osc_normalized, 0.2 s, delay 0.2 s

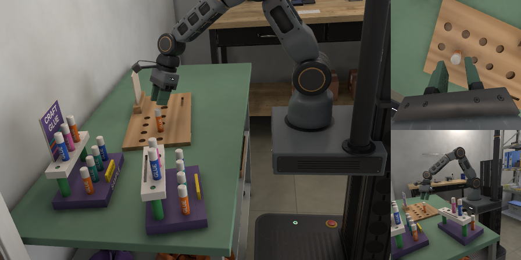R 554 6 134, 30 26 -92, 65 -76 0, 33. Base. Camera 197 1151 678, 18 -85 -49, -98 -15 -10

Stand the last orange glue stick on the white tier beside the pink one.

[0.014, 0.010, -0.057, -0.012, 0.015, 0.000, 0.30, 0.000, 0.000, 0.000]
